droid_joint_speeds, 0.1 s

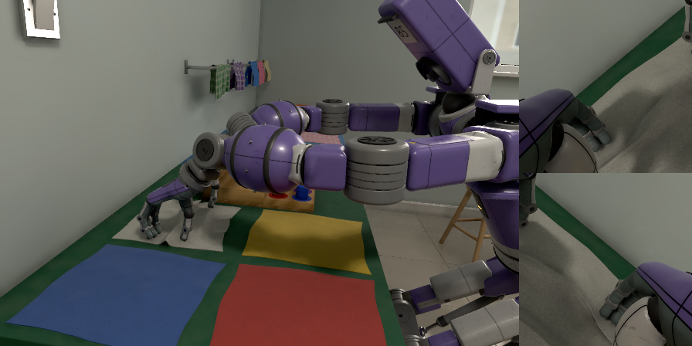R joints 125 -1 -93 47 63 -58 49, 733 61 16, 2 0 -100, 99 13 2, 48, tips 15 15 124, 21 78 125, 4 79 125, -13 79 122. L joints 124 39 -91 64 74 -50 23, 739 241 15, 2 0 -100, -99 13 -2, 48, tips 15 -15 124, 21 -78 125, 4 -78 125, -13 -79 122. Torso joints 237. Base. Camera 460 949 385, 13 -95 -29, -99 -15 6

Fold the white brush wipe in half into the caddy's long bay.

[0.00, 0.00, 0.00, 0.00, 0.00, 0.00, 0.00, 0.54, -0.006, 0.024, -0.001, 0.000, -0.028, 0.000, 0.000, -0.029, 0.000, 0.000, -0.028, 0.000, 0.00, 0.00, 0.00, 0.00, 0.00, 0.00, 0.00, 0.54, -0.002, -0.032, -0.001, 0.000, 0.022, 0.000, 0.000, 0.020, 0.000, 0.000, 0.028, 0.000, 0.000, 0.000, 0.000, 0.00]
